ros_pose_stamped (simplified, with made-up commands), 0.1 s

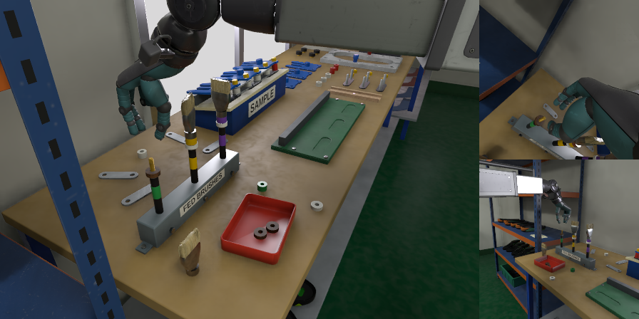R 758 172 228, -1 1 -100, 100 0 -1, 32, tips 15 24 122, 24 71 123, 6 72 123, -8 32 79, -18 32 71. Camera 382 533 480, 42 -74 -53, -87 -49 0
pose: {position: {x: 0.7578, y: 0.1720, z: 0.2282}, orientation: {x: -0.707, y: -0.707, z: 0.001, w: 0.005}}
gripper: {position: 0.0320}
thumb: {thumb_x: 0.0149, thumb_y: 0.0243, thumb_z: 0.1222}
index: {index_x: 0.0237, index_y: 0.0710, index_z: 0.1231}
middle: {middle_x: 0.0060, middle_y: 0.0715, middle_z: 0.1229}
ring: {ring_x: -0.0084, ring_y: 0.0316, ring_z: 0.0787}
little: {little_x: -0.0184, little_y: 0.0322, little_z: 0.0707}

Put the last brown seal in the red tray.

pose: {position: {x: 0.7587, y: 0.1732, z: 0.1815}, orientation: {x: -0.707, y: -0.707, z: -0.002, w: 0.004}}
gripper: {position: 0.0318}
thumb: {thumb_x: 0.0150, thumb_y: 0.0239, thumb_z: 0.1222}
index: {index_x: 0.0237, index_y: 0.0714, index_z: 0.1230}
middle: {middle_x: 0.0060, middle_y: 0.0712, middle_z: 0.1225}
ring: {ring_x: -0.0084, ring_y: 0.0315, ring_z: 0.0784}
little: {little_x: -0.0181, little_y: 0.0324, little_z: 0.0712}
